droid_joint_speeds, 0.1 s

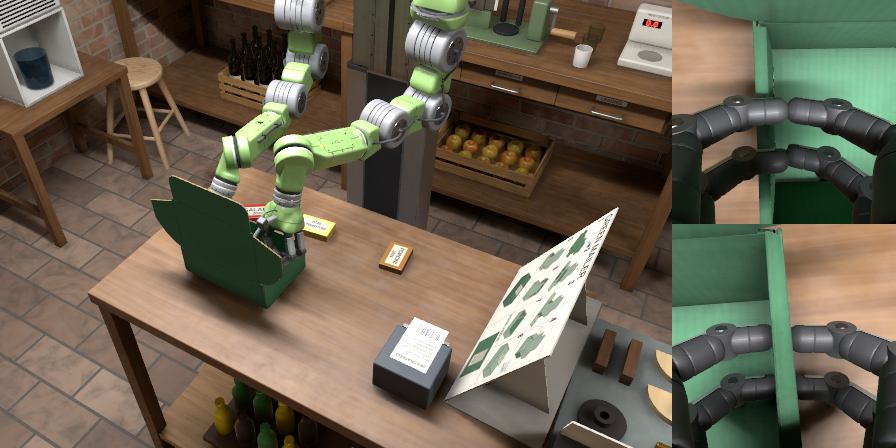R joints -13 -12 78 37 9 -77 129, 665 -113 26, 64 -6 -77, -6 -100 3, 6, tips 19 -12 127, 18 10 124, -18 11 124, -18 -11 125. L joints -11 6 82 20 31 -108 133, 644 103 80, 35 -1 -94, -4 -100 0, 0, tips 19 8 130, 18 -5 130, -18 -4 127, -18 8 132. Torso joints 622. Base. Camera 1394 731 1071, -63 -39 -67, -53 85 -1

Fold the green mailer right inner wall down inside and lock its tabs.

[0.00, -0.05, -0.06, 0.04, -0.07, 0.16, -0.03, 0.95, 0.000, 0.000, 0.000, 0.000, 0.023, 0.015, 0.000, 0.022, 0.019, 0.000, 0.000, 0.000, 0.00, 0.00, 0.00, 0.00, 0.00, 0.00, 0.00, 1.00, 0.000, 0.000, 0.000, 0.000, 0.000, 0.000, 0.000, 0.000, 0.000, 0.000, 0.000, 0.000, -0.002, 0.000, 0.000, 0.00]
